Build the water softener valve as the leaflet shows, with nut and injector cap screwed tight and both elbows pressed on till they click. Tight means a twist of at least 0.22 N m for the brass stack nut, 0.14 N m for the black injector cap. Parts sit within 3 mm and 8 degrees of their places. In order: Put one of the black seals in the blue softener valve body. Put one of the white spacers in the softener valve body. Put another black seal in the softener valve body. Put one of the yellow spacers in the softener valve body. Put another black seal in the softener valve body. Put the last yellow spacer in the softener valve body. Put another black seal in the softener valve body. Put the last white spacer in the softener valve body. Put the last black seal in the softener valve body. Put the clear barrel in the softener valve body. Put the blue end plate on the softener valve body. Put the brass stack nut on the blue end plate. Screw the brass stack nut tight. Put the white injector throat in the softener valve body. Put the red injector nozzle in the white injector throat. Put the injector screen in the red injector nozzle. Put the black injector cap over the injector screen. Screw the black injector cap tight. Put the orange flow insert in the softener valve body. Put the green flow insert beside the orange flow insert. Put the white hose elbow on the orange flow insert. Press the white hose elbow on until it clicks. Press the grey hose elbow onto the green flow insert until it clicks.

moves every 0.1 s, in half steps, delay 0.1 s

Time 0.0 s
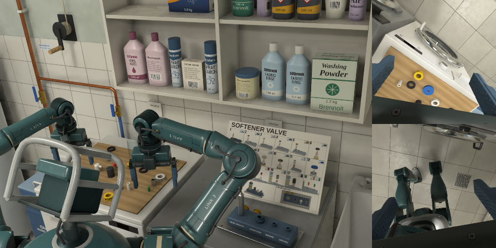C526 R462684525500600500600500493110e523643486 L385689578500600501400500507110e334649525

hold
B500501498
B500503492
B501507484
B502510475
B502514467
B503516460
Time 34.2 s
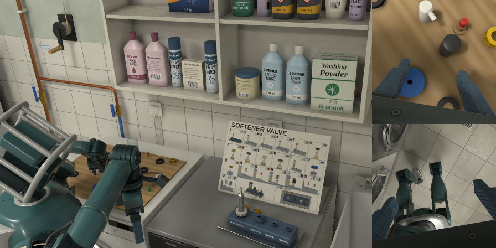C526 R451684479500600500520500402110e429643409 L386748658487582556597499524068e319689624

L398514559500466500500e463496462
L398516559501466502500e470496470
L400518558501466502500e477500476
L410520551500470500500
L420522545500474500500
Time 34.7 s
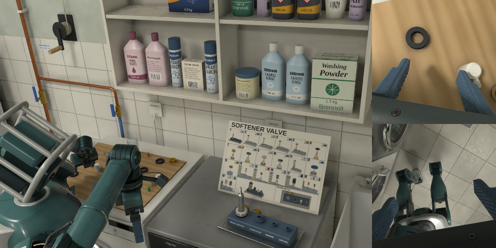C526 R451684479500600500520500402110e429643409 L359752673470582549585500553068e310688615

L440522534502480499500
L459526523502486499500
L479518512
hold
L500500500501500502500
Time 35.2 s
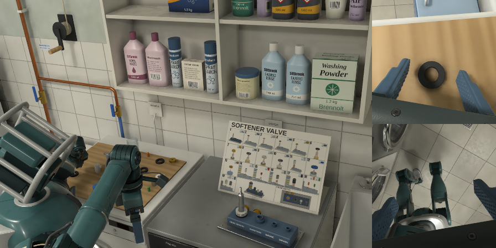C526 R451684479500600500520500402110e429643409 L345758681463582544576499565068e308689613

hold
hold
L500508500
L500518500
L501524502
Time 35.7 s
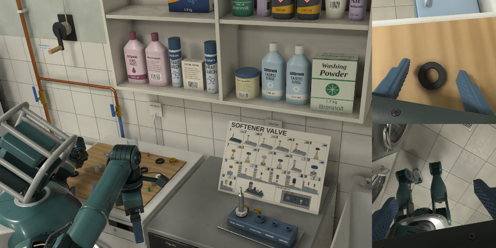C526 R451684479500600500520500402110e429643409 L345759681463582544576499566068e309689614

L503522501
L502512499
hold
hold
L500500500500500500467
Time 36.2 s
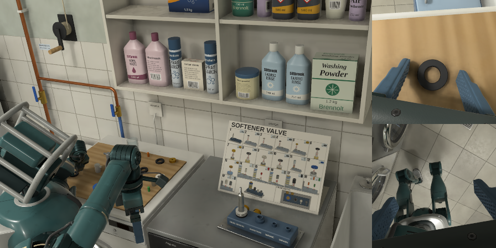C526 R451684479500600500520500402110e429643409 L345763681463582544576499566068e310689615

hold
hold
hold
hold
hold
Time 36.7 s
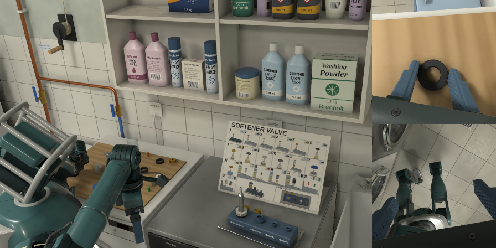C526 R451684479500600500520500402110e429643409 L345763681462582544575499566041e310689615

hold
hold
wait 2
L511478494500504500500e496502495
L525454487500508500500
L555450470499518498500
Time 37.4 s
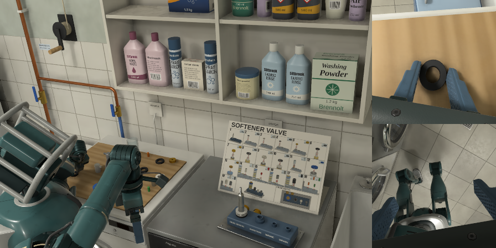C526 R451684479500600500520500402110e429643409 L346761681463582544576500565038e309689615

L582462456500528500500
L599470448500534500500
L602472445500536500500e522502522
L603474443498536501500e524508527
L605474444500536500500e533510535
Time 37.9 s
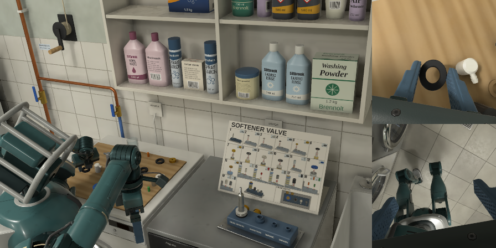C526 R451684479500600500520500402110e429643409 L366751670475582552590499545038e311687616

L605476444500534500500
L605476444500534500500
L603476443498536501500
L603476443500536500500
L605478442500536500500
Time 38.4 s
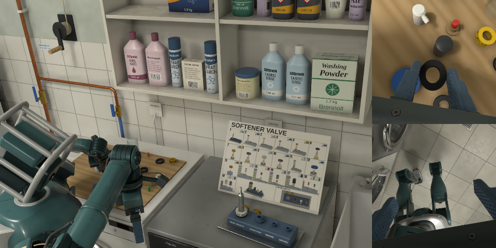C526 R451684479500600500520500402110e429643409 L393744655492582557599500514038e323689627

L605478442499536498500
L607478441497536499500
L605478442500534500500
L605478442500536500500
L604478440500536500500
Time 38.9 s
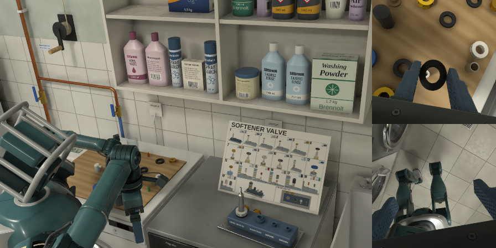C526 R451684479500600500520500402110e429643409 L421738640510582557598500482038e346693638

L605478438500536500500
L605478438500536500500
L606478440499536498500e601504498
L604478440499536498500e597496493
L603478438499536498500
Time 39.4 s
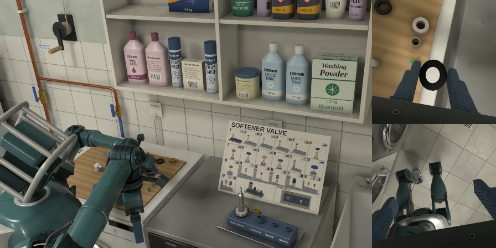C526 R451684479500600500520500402110e429643409 L448732624528582550588500452038e373696641

L603480438500536500500
L603480438500536500500
L603480438499536498500
L603478436499536498500
L603478436499536498500
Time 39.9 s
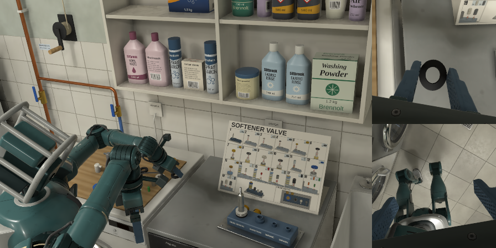C526 R451684479500600500520500402110e429643409 L475727608542582539568500427038e397695636

L605480436499536498500
Re500500500 L605480438499536498500e568488457
L603480438499536498500
L601480437501538497500
L601482437499538498500
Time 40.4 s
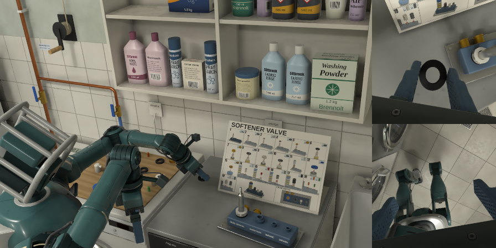C526 R451684479500600500520500402110e429643409 L502721591552582524541500409038e416693625

L601482437499536498500
L594484442499532498500
L582490450499528498500
L563502463499522498500
L541514477499514498500
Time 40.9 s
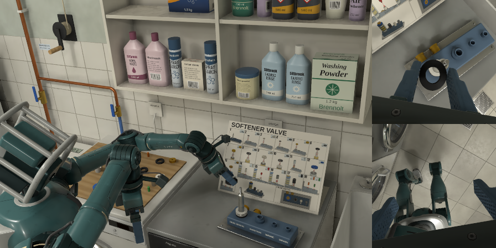C526 R451684479500600500520500402110e429643409 L526717576557582507512500401038e432691608

L520514491499508498500
hold
L500500500
hold
L500502500
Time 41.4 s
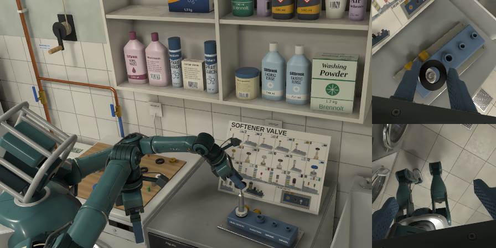C526 R451684479500600500520500402110e429643409 L532719572558582503505500400038e434692604

L500520500
L500538500
L501542502
L501534502502500499500
L500526500502500499506
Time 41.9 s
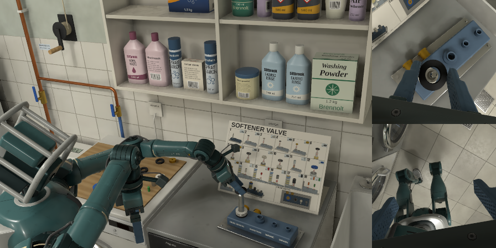C526 R451684479500600500520500402110e429643409 L532726573558582503505500400039e434695604

L499528498
L500538500
L501550502
L500558500
L498560501
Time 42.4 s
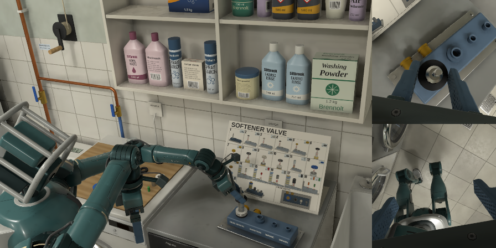C526 R451684479500600500520500402110e429643409 L532736572558581503505500400042e434699605

L500552500
L500540500
L500526500
L500512500500500500514
hold
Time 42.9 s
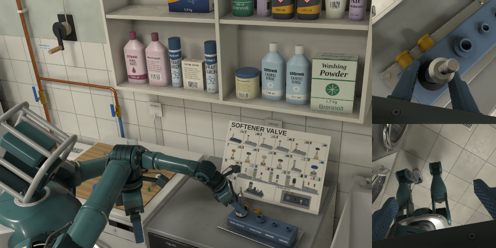C526 R451684479500600500520500402110e429643409 L532747572558581503505501400044e433705605

hold
hold
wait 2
L468490505500498500512
L434480512500494500500
L411476529500488500500
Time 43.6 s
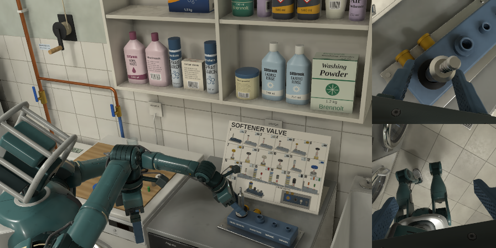C526 R451684479500600500520500402110e429643409 L530746573558581504505501400057e432705607

L403480545499482503500e439486572
L402488558499478503500e433486570
L402492566499476503500
L405494574499474503500
L409496579499470503500
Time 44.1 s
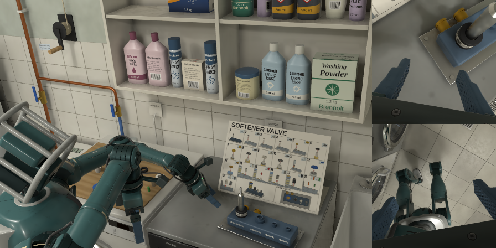C526 R451684479500600500520500402110e429643409 L506742584557582512521500402068e416702624

L412500582499470504500
L413504584499470504500
L414504587499468503500
L417506589501466502500
L419506590501466502500
